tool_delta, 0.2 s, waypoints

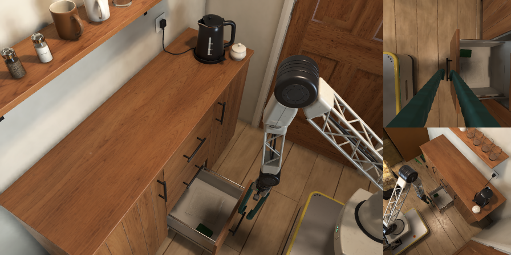R 340 1555 732, -8 100 2, -78 -8 62, 22. Camera 1822, 2 76 65, 100 -3 0

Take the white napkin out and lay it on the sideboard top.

R500517500498501515540
